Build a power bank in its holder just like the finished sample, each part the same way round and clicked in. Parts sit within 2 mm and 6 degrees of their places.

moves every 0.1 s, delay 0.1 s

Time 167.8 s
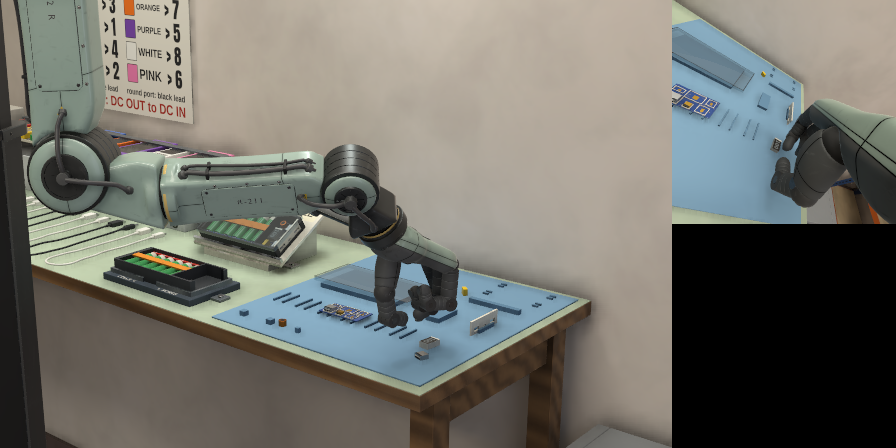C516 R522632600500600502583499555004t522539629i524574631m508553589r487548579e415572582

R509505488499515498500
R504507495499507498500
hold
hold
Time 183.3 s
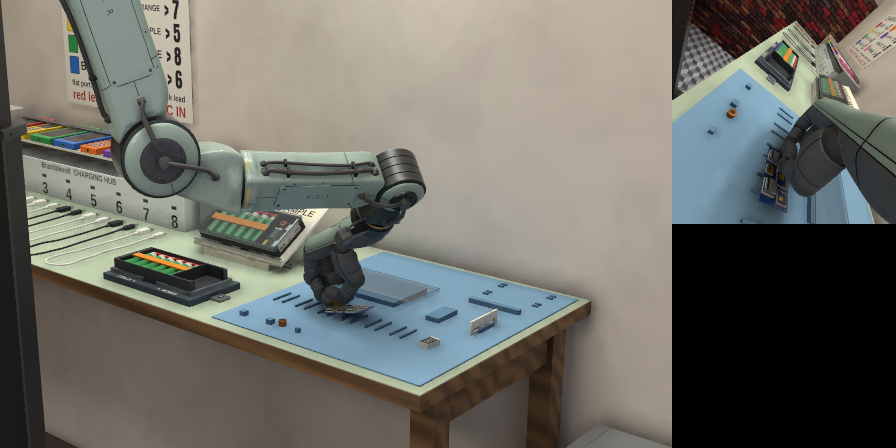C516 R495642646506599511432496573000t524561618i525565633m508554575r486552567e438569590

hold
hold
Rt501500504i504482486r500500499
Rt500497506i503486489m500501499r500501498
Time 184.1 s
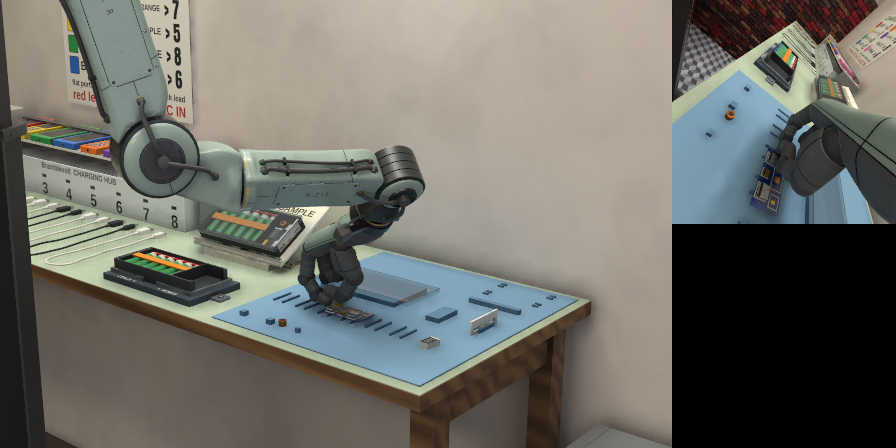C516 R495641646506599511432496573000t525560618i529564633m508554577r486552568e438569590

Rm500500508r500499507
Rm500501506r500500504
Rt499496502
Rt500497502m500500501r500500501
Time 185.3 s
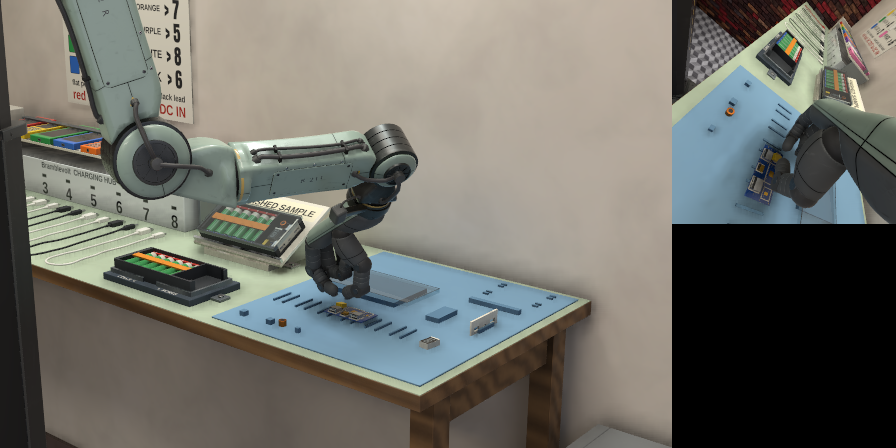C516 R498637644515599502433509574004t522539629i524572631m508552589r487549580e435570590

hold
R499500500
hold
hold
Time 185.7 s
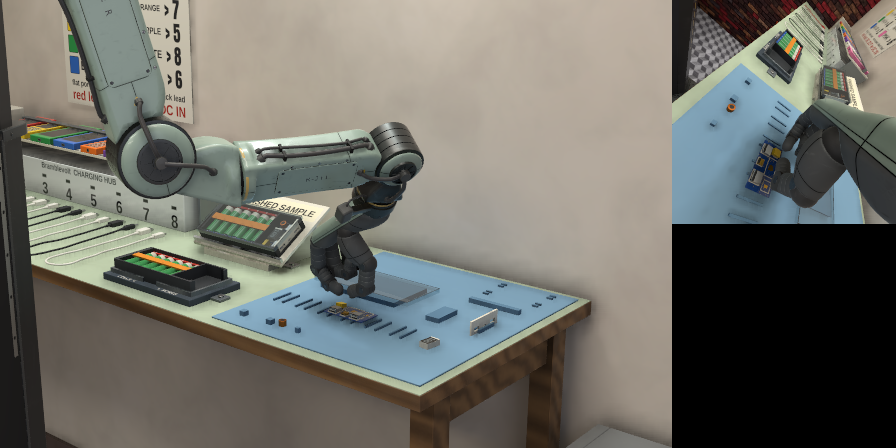C516 R500637644515599502433509574004t522539629i524572631m508552589r487549580e436570590

R497503502505499505500
R495505504509498510500
R497505503506498507500
R500505501
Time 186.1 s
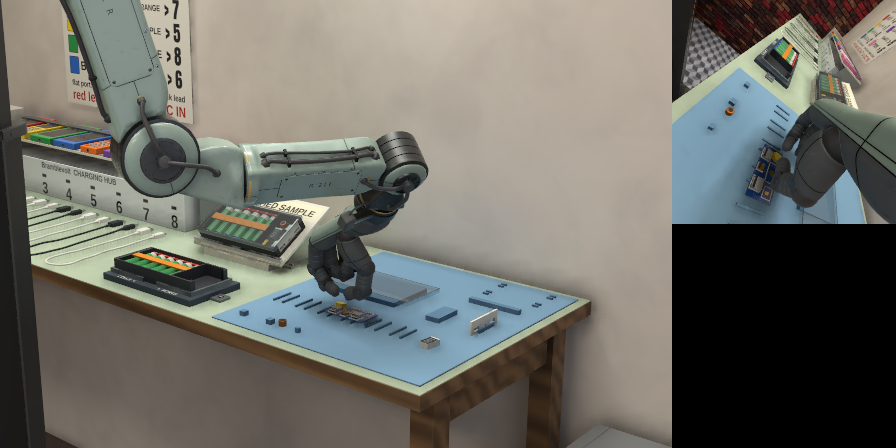C516 R498638645508599509432499573004t522539629i524572631m508552589r487549580e439569590

R499505500
R499504500
hold
hold
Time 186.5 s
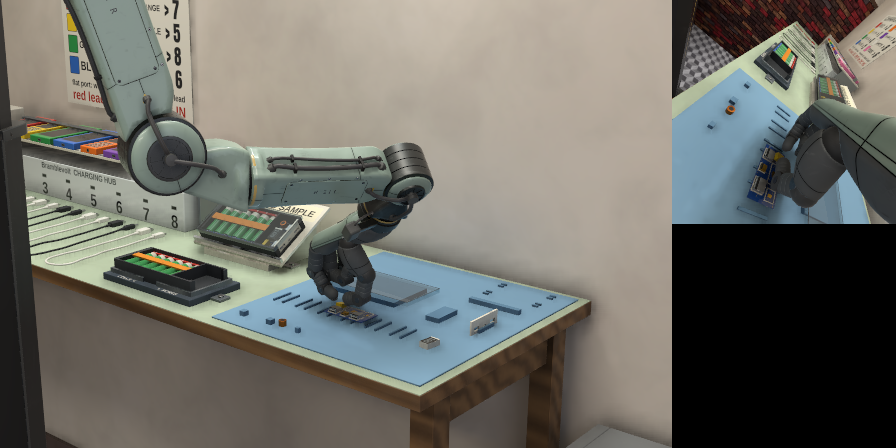C516 R498640645506599511431497572004t522539629i524572631m508552589r487549580e440569591

hold
Rt500503500i500497500
Rt500505500i500495500
Ri500495500
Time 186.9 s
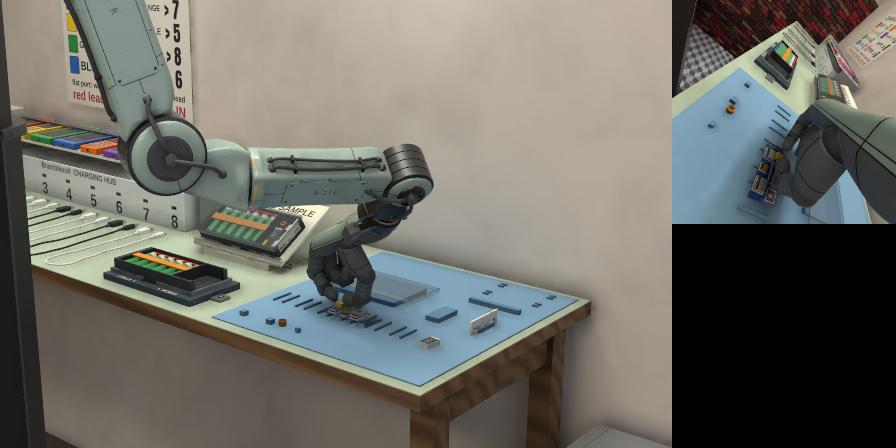C516 R498640645506599510431497572003t522540629i524572631m508552589r487549580e440569591

Rt500504500i500495500
Rt500503500i501495500
Rt500500499i500498499
Rt501505496i501495496m500500497r500500497
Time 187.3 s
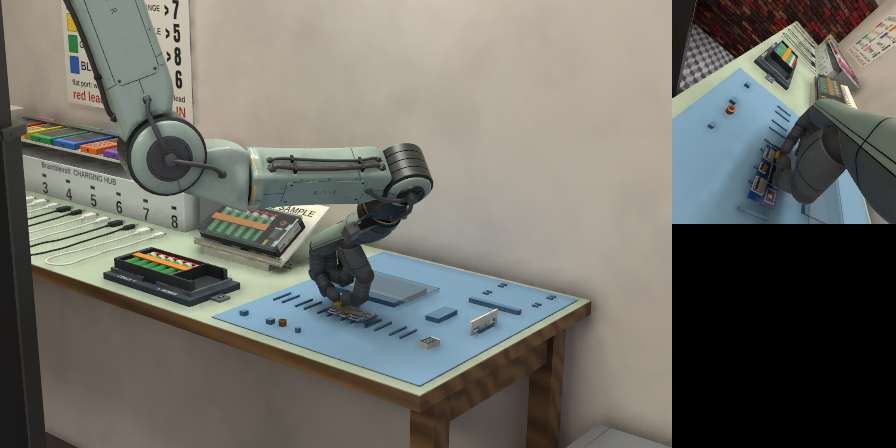C516 R498640645506599511431497572000t522544629i524567631m508552589r487549580e440569591

Rt502509494i502491494m500500496r500500496
Rt501511494i502490494m500500496
R500498500m500500496r500500497
Ri502489494m500500496r500500497
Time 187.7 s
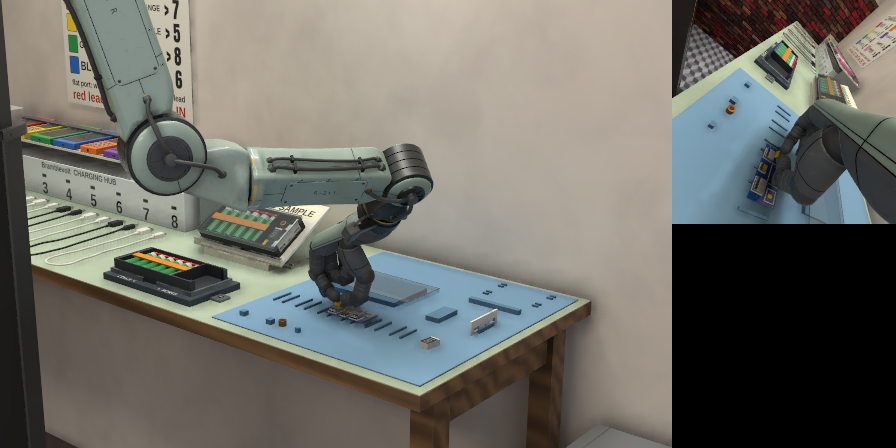C516 R498640645506599510431497572000t523543628i525567631m508552586r487549576e440569591

R499499499t501507497i501493497m500500496r500500497
Rm500500496r500501497
R500501499t501508497m500500496r500501497
Ri501493497m500500496r500501497
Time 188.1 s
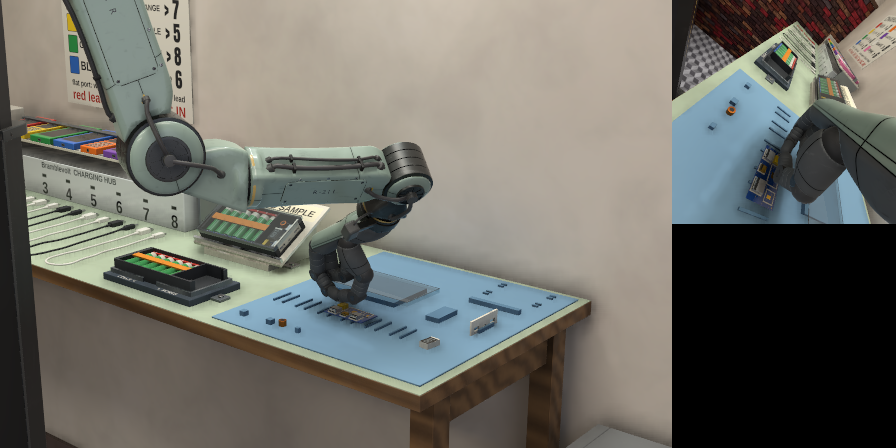C516 R498640645506599510431497572000t523548627i526562628m508552580r487549572e440569591

Rt501509496m500501497r500501497
Ri501492496
Rm500501499r500501498
Rt501504498i501497499m500501497r500501497
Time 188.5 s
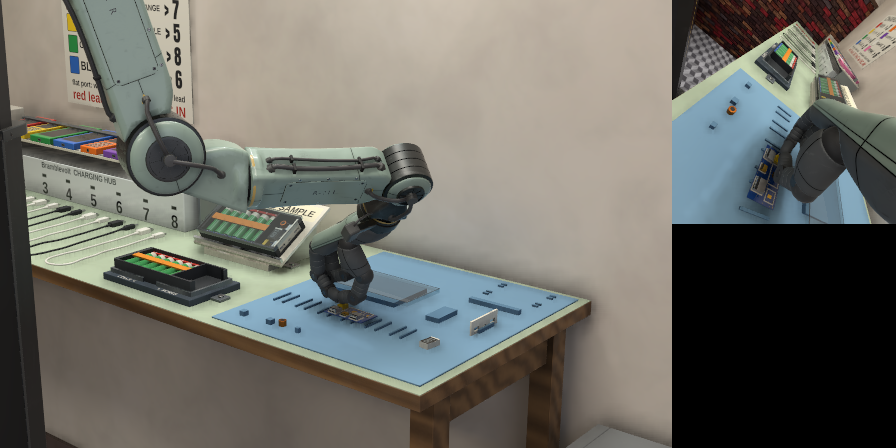C516 R498640645506599510431497572000t522548627i525562629m508553576r487550569e440569591

Rt500499500i500501501
R500501500m500500502r500500501
Rt500499500i500501500m500499505r500499504
Rm500499506r500499505
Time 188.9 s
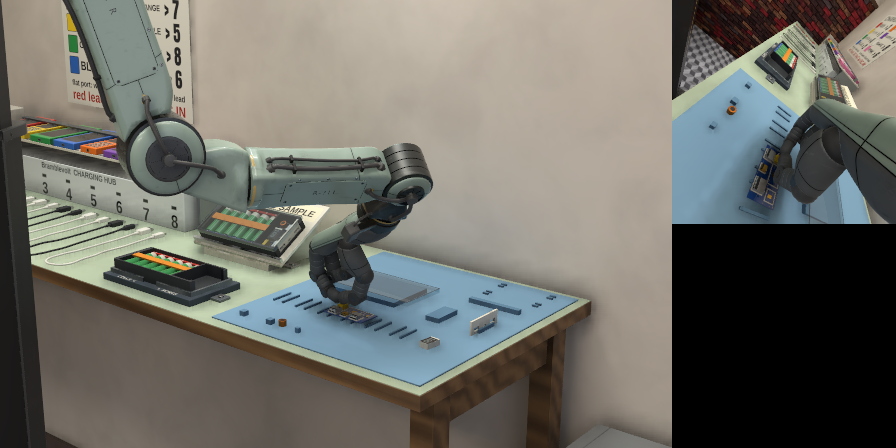C516 R498640645506599510431497572000t522547628i525563630m508554574r487551566e440569591

Rt501503498i501497498m500499505r500499504
Rt501507496i501493496m500500502
Rt501510495i501491495m500500499r500500499
Rt501506497i501495497m500500499r500500499
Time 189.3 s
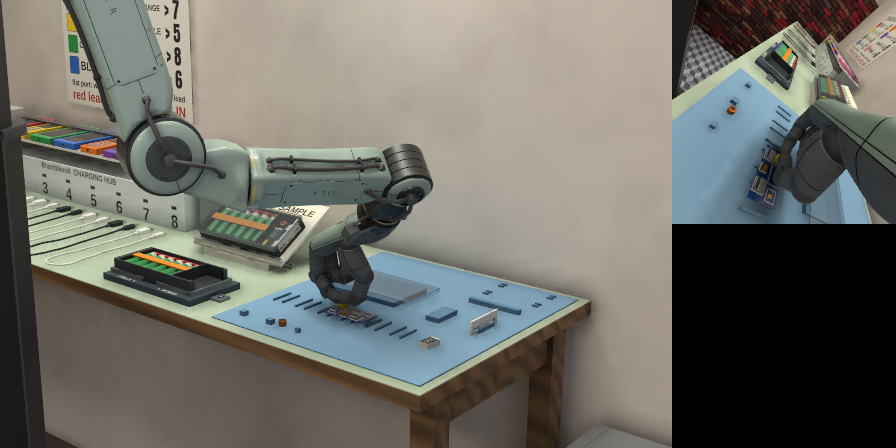C516 R498640645506599510431497572000t522547627i525562629m508553581r487550572e440569591

R500499500t500499499i500503499m500499504r500499504
Rt500492501i499510501m500498506r500498508
Rt500491502i499512502m500500508r500499507
Ri499508502r500500504
Rr500500502
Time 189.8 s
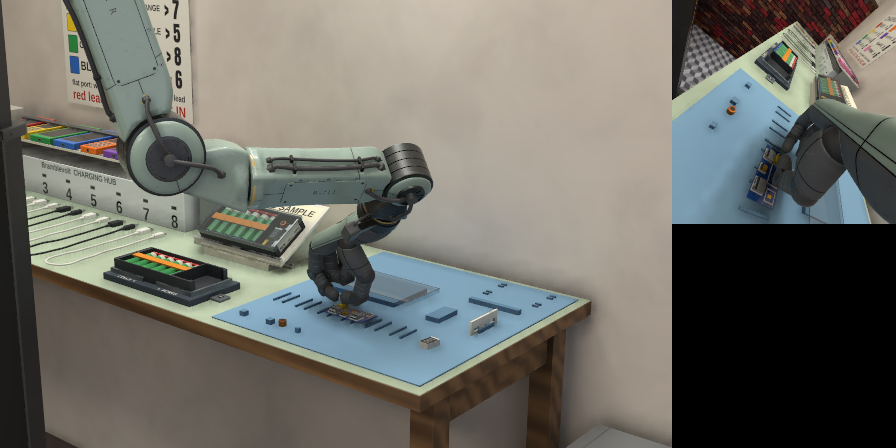C516 R498640645506599510431497572001t522541628i525571630m508551586r487548578e440569591

R500498500
R500496500
R502495499497501496500t500501500i500499500
R506494497493502491500
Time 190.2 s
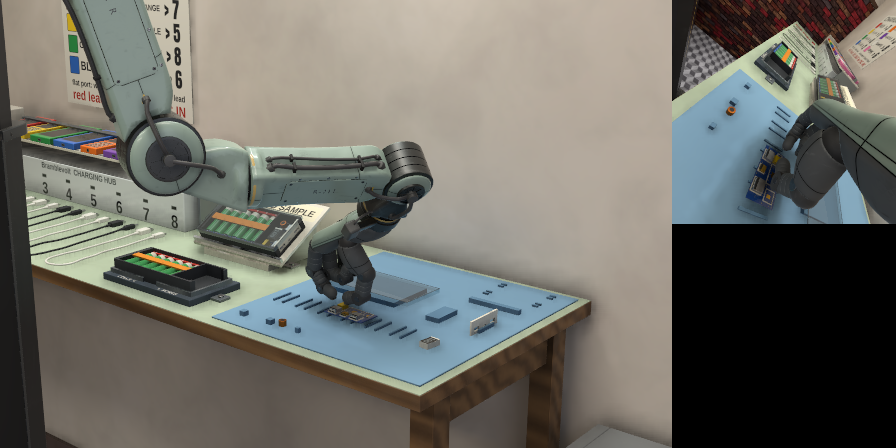C516 R498639645506599510431497572005t522539629i524574631m508552589r487548580e440569590

R509495496493501492500
R511496495
R509498496
hold
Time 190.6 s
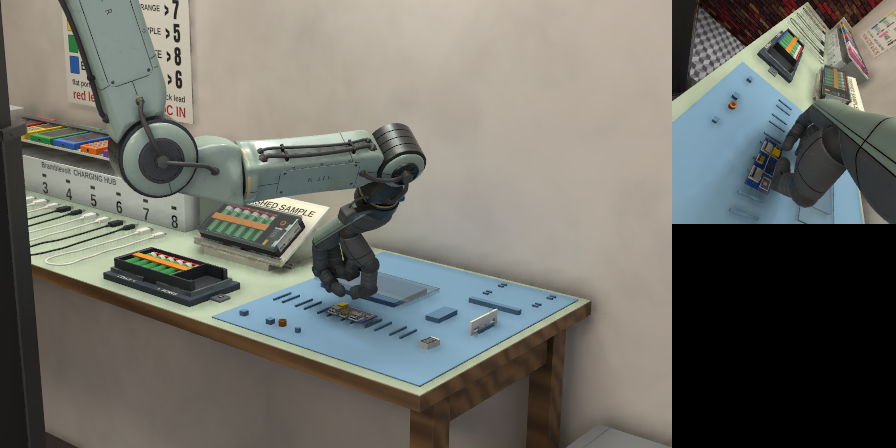C516 R501637643516599502432509573004t522540629i524573631m508552589r487548580e438569591

hold
hold
hold
R491502503505501505500
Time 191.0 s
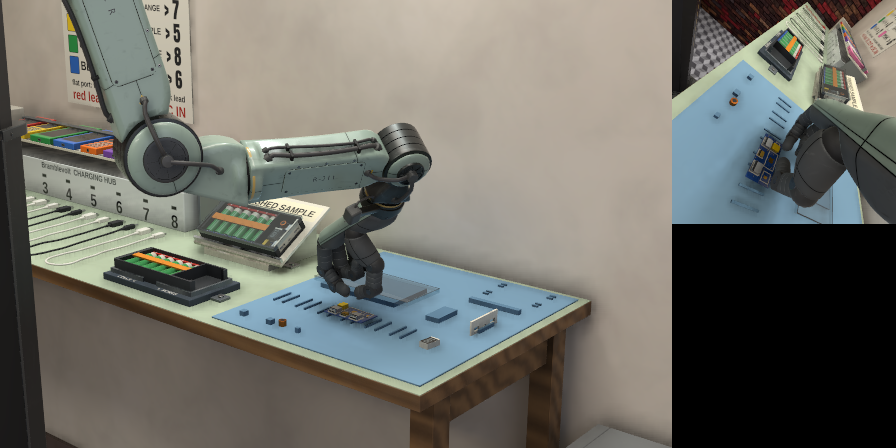C516 R503637642516599503432509573004t522540629i524573631m508552589r487548580e439569591

R484505506509502510500
R488506504506501507500
R496505501
R499504500
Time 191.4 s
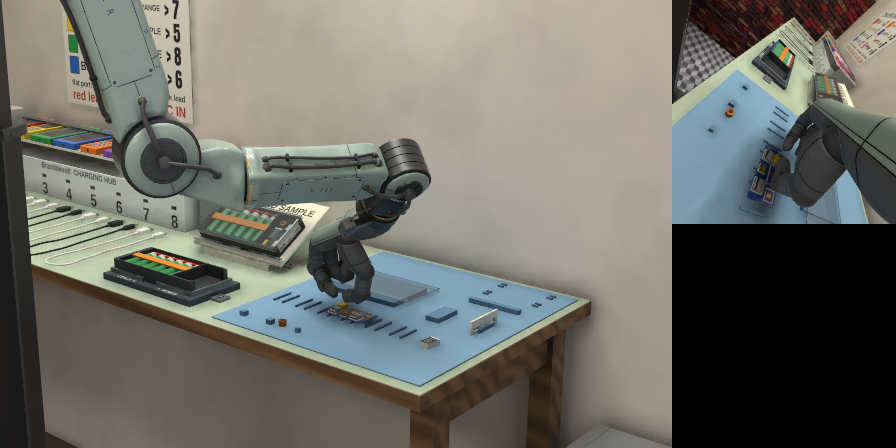C516 R498639644507599510433497574004t522540629i524573631m508552589r487548580e438569590

R500504500
hold
hold
hold
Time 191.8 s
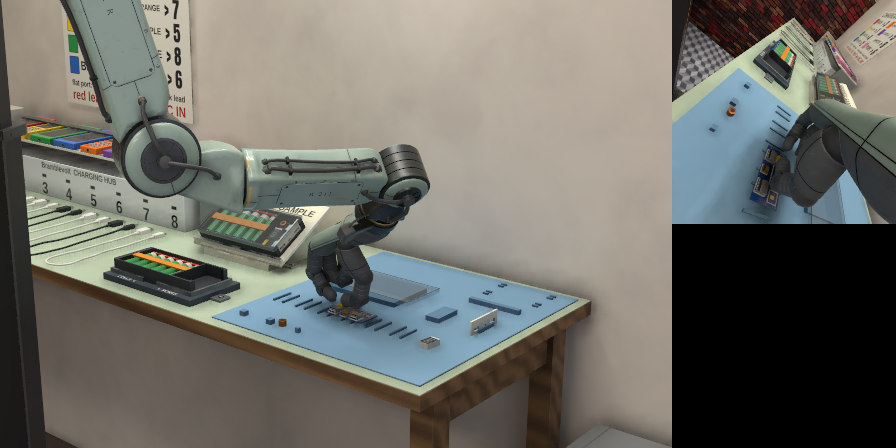C516 R497640644507599510433497574004t522540628i524573631m508552589r487548580e438569590

hold
hold
Rt500502500i500497500
Rt500504500i500495500
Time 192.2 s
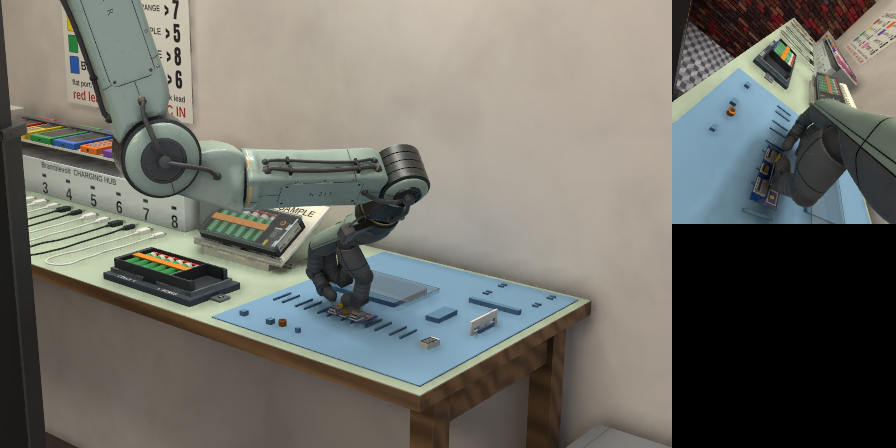C516 R497640644507599510433497574004t522540628i524573631m508552589r487548580e438569590

Ri500495500
Rt500504500i501495500
Rt500503500i501495500
Rt500503500i501495500
